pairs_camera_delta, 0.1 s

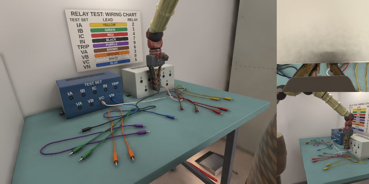R 102 -29 854, 7 95 31, 84 -23 49, 11. Base. Camera 309, -7 -94 -32

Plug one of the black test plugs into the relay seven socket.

position x=-5 y=-6 z=+7 rotation rx=+1.8 ry=-0.3 rz=+0.5 grip=-11
